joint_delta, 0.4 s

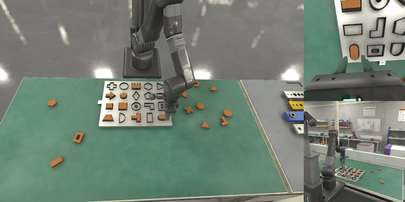R joints -22 37 93 0 49 111, 512 116 58, 0 0 -100, -100 -2 0, 42. Torso joints 421. Base. Camera 1004 -47 853, -59 9 -80, 6 100 7

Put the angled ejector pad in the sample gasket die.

R409524436501539547516 B500500500
